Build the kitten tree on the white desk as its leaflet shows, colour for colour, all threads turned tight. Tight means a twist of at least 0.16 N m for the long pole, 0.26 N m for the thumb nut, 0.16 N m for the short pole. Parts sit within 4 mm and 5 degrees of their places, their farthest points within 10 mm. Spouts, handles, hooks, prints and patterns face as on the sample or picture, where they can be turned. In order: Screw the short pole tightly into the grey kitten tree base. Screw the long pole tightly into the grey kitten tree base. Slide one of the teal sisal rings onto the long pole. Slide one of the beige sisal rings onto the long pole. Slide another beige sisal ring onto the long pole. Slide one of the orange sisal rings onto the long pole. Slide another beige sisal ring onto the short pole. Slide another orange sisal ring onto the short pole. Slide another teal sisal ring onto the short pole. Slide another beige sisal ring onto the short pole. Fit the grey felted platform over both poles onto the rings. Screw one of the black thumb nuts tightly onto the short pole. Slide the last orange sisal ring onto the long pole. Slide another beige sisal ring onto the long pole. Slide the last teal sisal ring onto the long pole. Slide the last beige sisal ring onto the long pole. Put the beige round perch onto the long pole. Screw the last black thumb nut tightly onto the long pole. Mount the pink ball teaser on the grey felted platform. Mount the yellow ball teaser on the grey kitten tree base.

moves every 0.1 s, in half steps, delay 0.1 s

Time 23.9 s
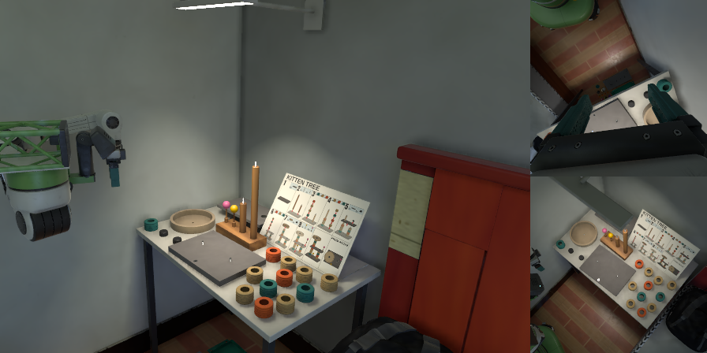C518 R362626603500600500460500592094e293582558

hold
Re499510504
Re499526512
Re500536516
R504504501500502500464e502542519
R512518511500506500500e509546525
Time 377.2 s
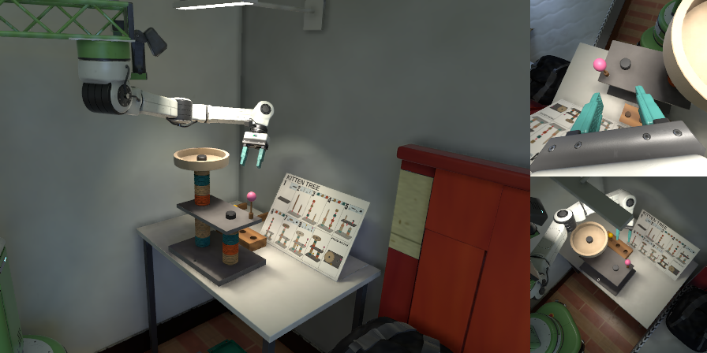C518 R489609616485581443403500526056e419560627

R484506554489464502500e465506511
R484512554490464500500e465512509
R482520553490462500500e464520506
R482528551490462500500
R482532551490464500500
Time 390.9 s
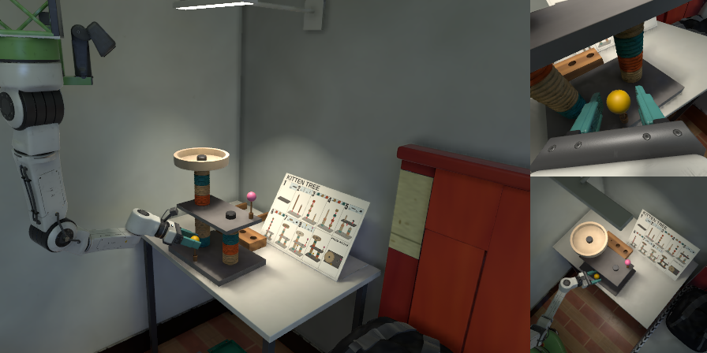C518 R443678586584546527530500405056e355628500

R485490495e481500494
R465476490e457498489
R445456488e429492486
R442440485
R457424490
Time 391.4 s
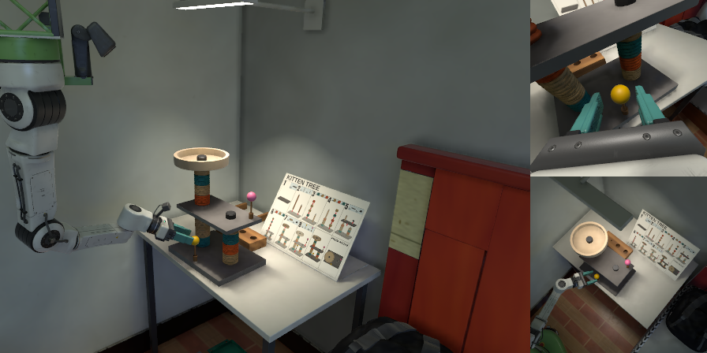C518 R433669584584547528531500405056e342626498

R480414500
R493426505
R497448505
R497474503
hold
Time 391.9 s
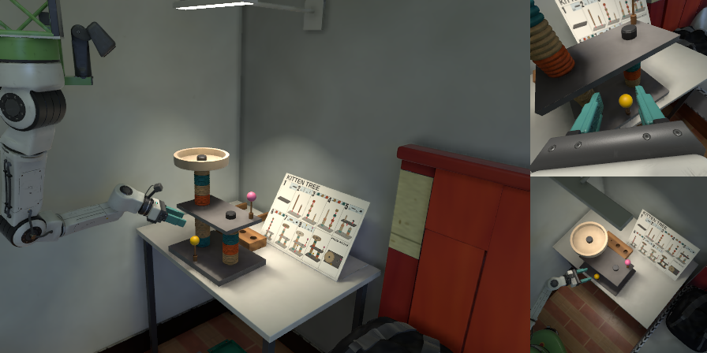C518 R430654584584547527530500405056e334623500

hold
hold
hold
hold
hold
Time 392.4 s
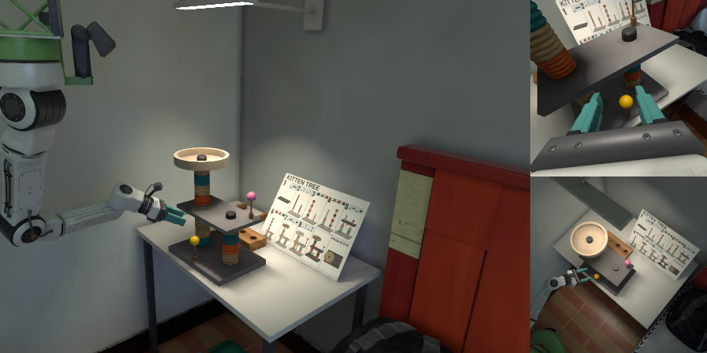C518 R430654584584546527530500405056e334623500

hold
hold
hold
hold
hold
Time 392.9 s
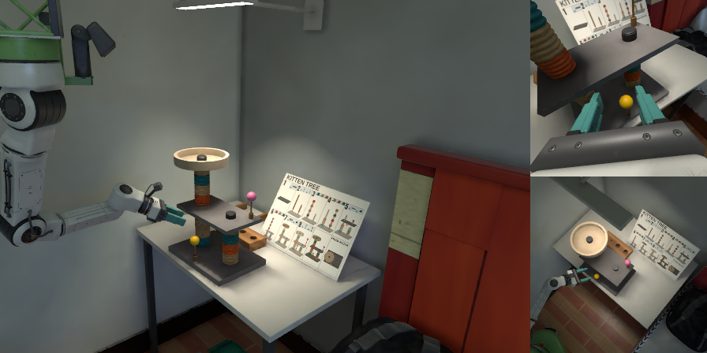C518 R430654584584546527530500405056e334623500

done
